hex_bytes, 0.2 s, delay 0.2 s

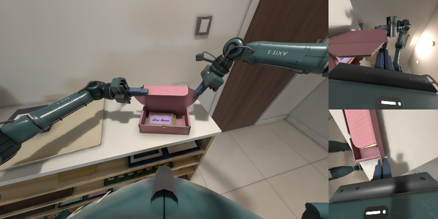R 140 298 414, -45 89 3, 6 0 100, 2. L -76 266 388, 100 0 -4, -1 -96 -28, 2. Base. Head 0 43. Camera 432, 0 68 73, 100 0 0

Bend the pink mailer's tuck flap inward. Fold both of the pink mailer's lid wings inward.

800800800800800800FFF80778C7FF80A7FAACBFFF800800800800800
